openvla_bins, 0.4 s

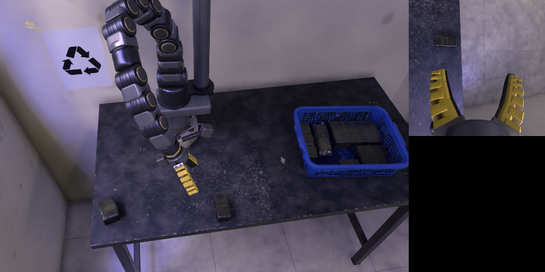R -28 100 835, 47 70 54, 4 59 -80, 69. Camera 993, 1 -64 -77

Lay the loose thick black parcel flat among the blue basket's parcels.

75 151 147 131 176 157 196
